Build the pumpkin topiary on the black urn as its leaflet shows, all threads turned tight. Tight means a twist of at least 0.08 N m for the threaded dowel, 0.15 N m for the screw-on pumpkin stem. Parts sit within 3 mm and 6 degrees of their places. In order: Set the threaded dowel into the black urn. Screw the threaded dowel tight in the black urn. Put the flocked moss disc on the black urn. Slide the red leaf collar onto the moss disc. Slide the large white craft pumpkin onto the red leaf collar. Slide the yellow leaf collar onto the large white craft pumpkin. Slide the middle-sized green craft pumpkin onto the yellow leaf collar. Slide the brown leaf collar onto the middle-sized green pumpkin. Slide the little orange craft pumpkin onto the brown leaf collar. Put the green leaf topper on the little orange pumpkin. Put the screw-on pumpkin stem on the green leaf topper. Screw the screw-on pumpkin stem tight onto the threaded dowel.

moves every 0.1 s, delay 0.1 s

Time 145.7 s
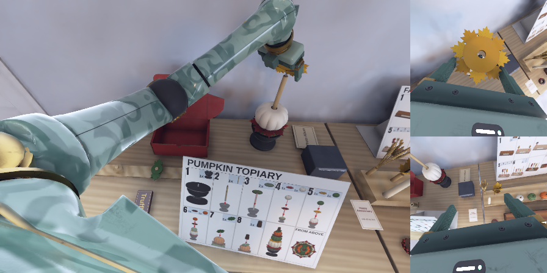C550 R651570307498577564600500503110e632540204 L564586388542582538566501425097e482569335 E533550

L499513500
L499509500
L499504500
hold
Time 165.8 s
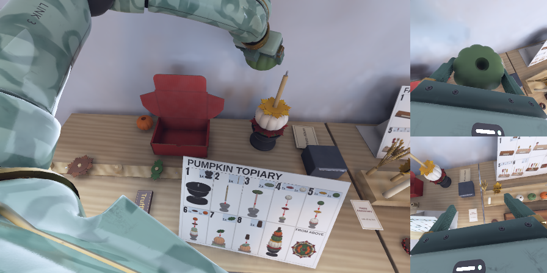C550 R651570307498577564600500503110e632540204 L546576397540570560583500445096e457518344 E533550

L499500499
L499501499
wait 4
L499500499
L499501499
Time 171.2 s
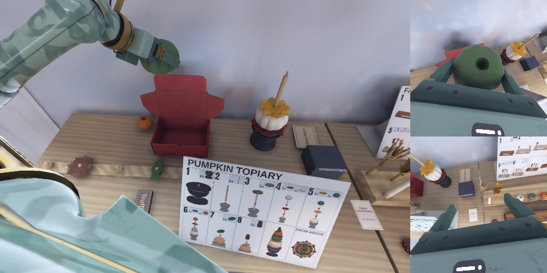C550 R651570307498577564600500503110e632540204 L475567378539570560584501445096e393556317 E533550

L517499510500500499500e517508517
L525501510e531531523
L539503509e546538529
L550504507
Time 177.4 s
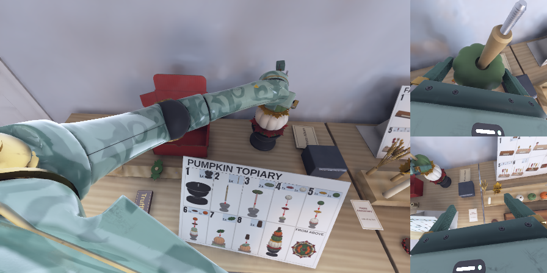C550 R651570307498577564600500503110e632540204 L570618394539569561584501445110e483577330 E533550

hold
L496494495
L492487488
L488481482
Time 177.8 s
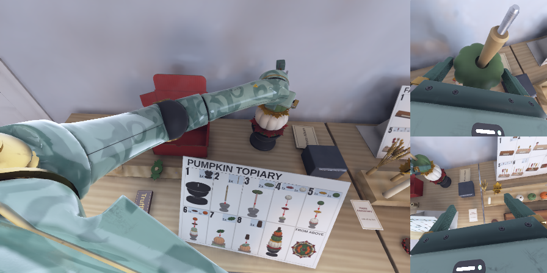C550 R651570307498577564600500503110e632540204 L569615392539569561584501445110e480578331 E533550

L485477479
L480478480500499500500
L473484483500496500500
L463491487500492500500
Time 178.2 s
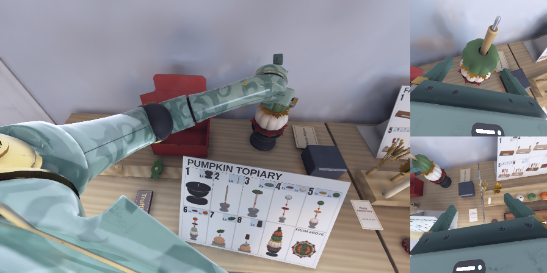C550 R651570307498577564600500503110e632540204 L560606384538569562585501447110e470582332 E533550

L454497490499489500500
L449499492499487500500
L448500492500487500500
L448500492500487501500
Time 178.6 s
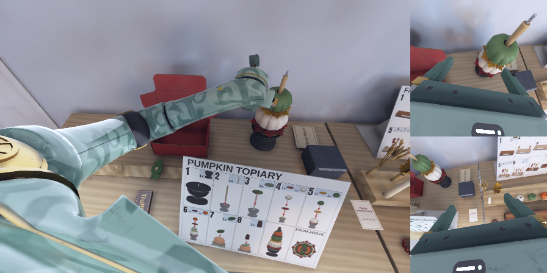C550 R651570307498577564600500503110e632540204 L542605380528569567592500461110e460586331 E533550

L448501492499486501500
L448501492499486500500
L447500492500486500500
L447500491500487501500e471510485
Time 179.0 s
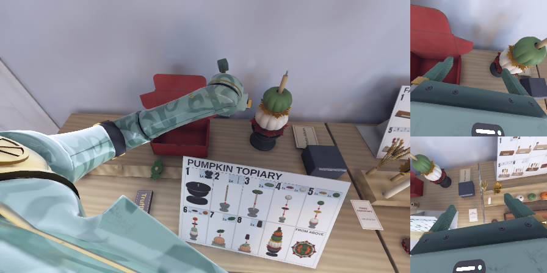C550 R651570307498577564600500503110e632540204 L520606377515569570598499479110e445591327 E533550

L446500491500486501500e471509484
L447501491500486501500
L447500492500486501500
L447500491499486501500
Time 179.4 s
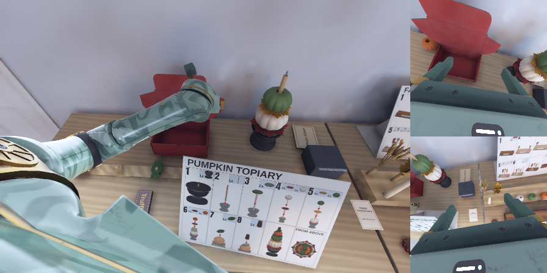C550 R651570307498577564600500503110e632540204 L497606373501569572600500499110e432594321 E533550

L447500491499487500500
L448501491500487500500
L449503491500486501500
L450507491500486501500
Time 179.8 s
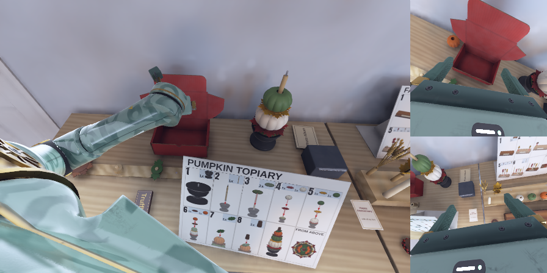C550 R651570307498577564600500503110e632540204 L474606369488569571598499518110e417592314 E533550

L451510491500486501500
L451513491500486501500
L452517491500487500500e471486477
L455521491499487500500e474487478
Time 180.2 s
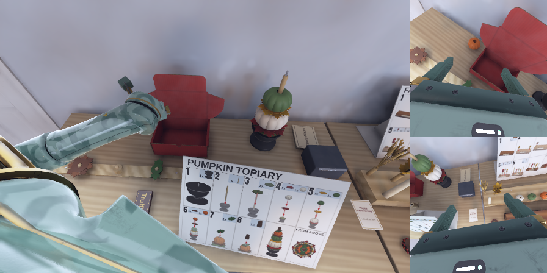C550 R651570307498577564600500503110e632540204 L451612365472569566592500539110e400585303 E533550

L456524491499486500500
L457527492500486500500
L457530492500487500500
L458530492500487501500
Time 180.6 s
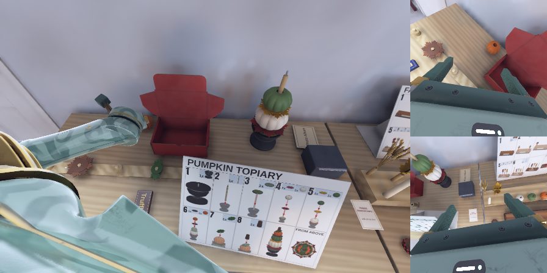C550 R651570307498577564600500503110e632540204 L434622362461570560584500555110e392581296 E533550

L458530491500487501500
L459530491499487500500
L459530491499487500497
L459529491500487500500
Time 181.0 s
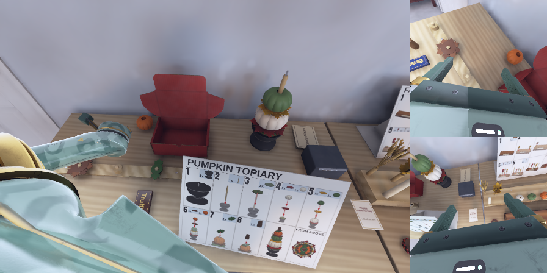C550 R651570307498577564600500503110e632540204 L416635358450570551571500570109e388578289 E533550

L460529491500487500500
L459530491500487500500
L460530491500487500500
L462529491500488500500
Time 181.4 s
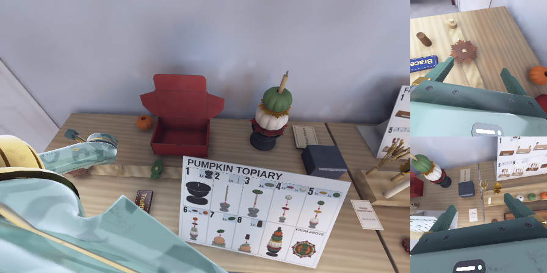C550 R651570307498577564600500503110e632540204 L396650354440570539554500584107e387579284 E533550

L464528493500489500500
L472526496500492500500
L484522499
L493515501
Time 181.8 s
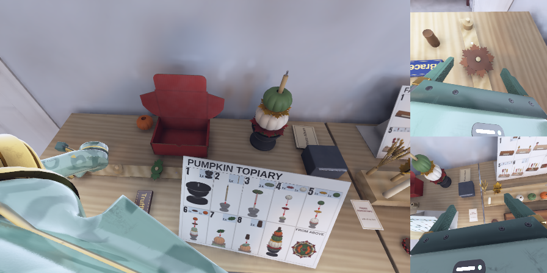C550 R651570307498577564600500503110e632540204 L384660352435569531544500590107e388581284 E533550

L498508501
L500503500500500499500
hold
hold
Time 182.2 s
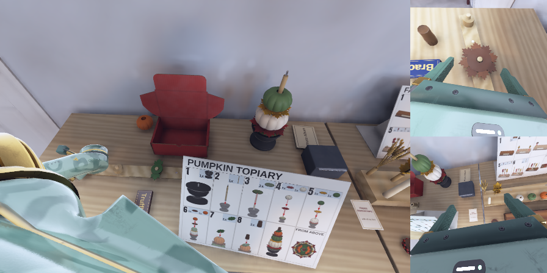C550 R651570307498577564600500503110e632540204 L383664352436570531544500590107e389583284 E533550

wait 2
L495503503
L490506506500500501500
L488508507
L489509506
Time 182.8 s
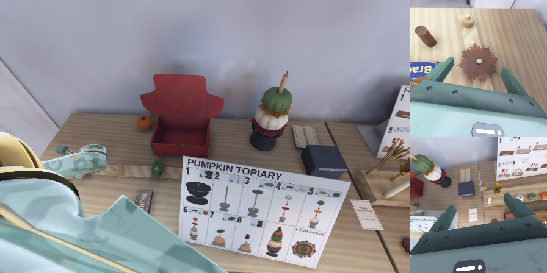C550 R651570307498577564600500503110e632540204 L381665353435570531544501590107e390583286 E533550

L490510505
L492508504
L495505502
hold
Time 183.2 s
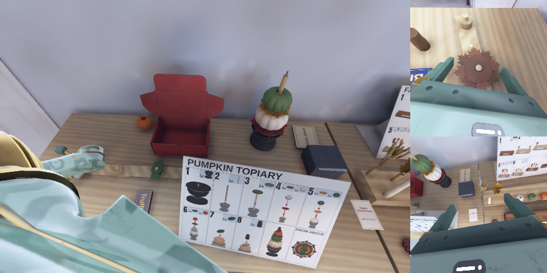C550 R651570307498577564600500503110e632540204 L376669356435569531544501590107e391584288 E533550

hold
L500499499500499500478
hold
L500500500
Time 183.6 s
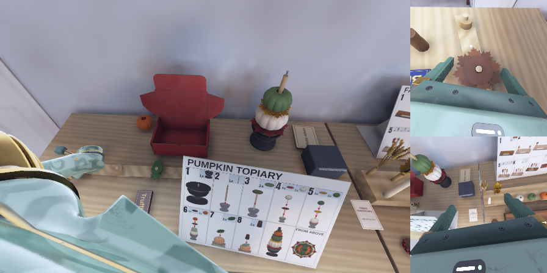C550 R651570307498577564600500503110e632540204 L376670356435569531544501590104e392584288 E533550

hold
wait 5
L501501500
hold
hold
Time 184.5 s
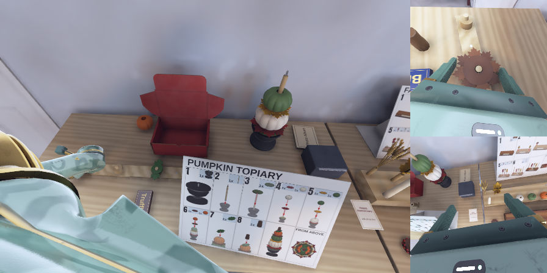C550 R651570307498577564600500503110e632540204 L376670356435569531543501590096e392585288 E533550

L500501499
L500499499
L500492499
L500482500
L501475500500501500500
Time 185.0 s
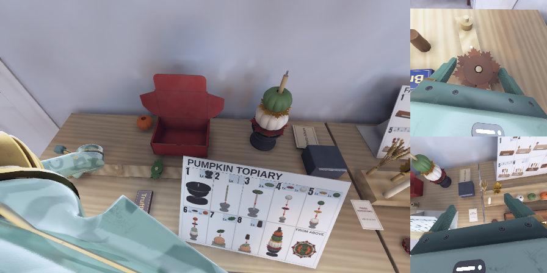C550 R651570307498577564600500503110e632540204 L376667356435569531543501590096e391584288 E533550

L503471501
L514470503500504500500
L527472507500508500500
L538475509500511500500
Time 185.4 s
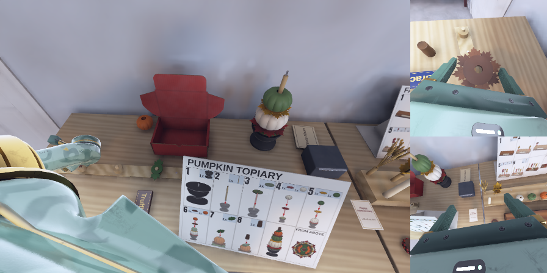C550 R651570307498577564600500503110e632540204 L381655357437570534548500588096e386576287 E533550

L543477510500513501500
L545478511500514500500
L546478511500514500500
L546478510500514500500
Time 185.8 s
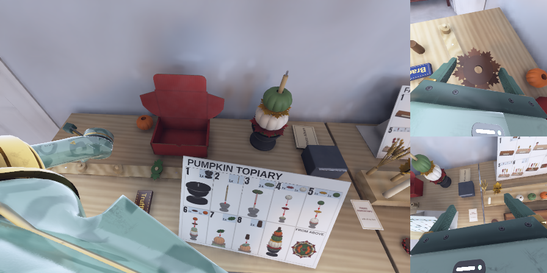C550 R651570307498577564600500503110e632540204 L399645361444570546564501577096e385574289 E533550

L546478510500514500500
L546478510500514500500
L546478511500514500500
L546478511501514499500
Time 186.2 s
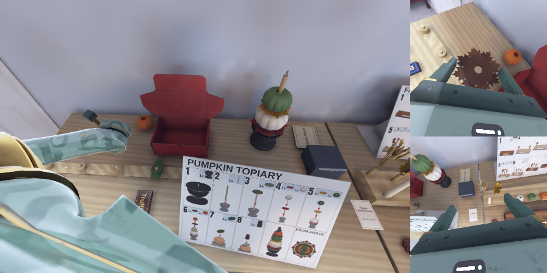C550 R651570307498577564600500503110e632540204 L420635366455569556579501562096e388574295 E533550

L545479510500514499500
L545478509500514500500
L546478509500514500500
L546478509500513499500
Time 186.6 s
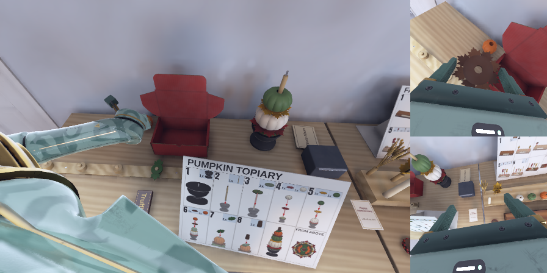C550 R651570307498577564600500503110e632540204 L440626370468569564590501544096e393577302 E533550

L546478510500514499500
L547478509500514500500
L547478509500514500500
L546479509500514499500
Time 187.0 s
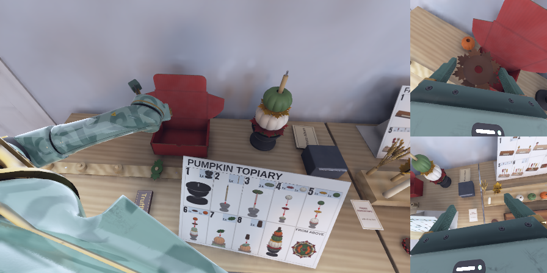C550 R651570307498577564600500503110e632540204 L461616374482570569597501525096e402583309 E533550

L546478509501514499500
L546478509501514499500
L545478509500514499500
L546478508500514499500
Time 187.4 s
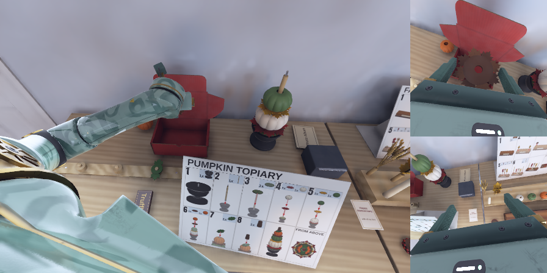C550 R651570307498577564600500503110e632540204 L481607378497570572600501504096e414588317 E533550

L546479508500514500500e534503516
L546478508500514500500
L546478508500514499500
L546478508500514499500
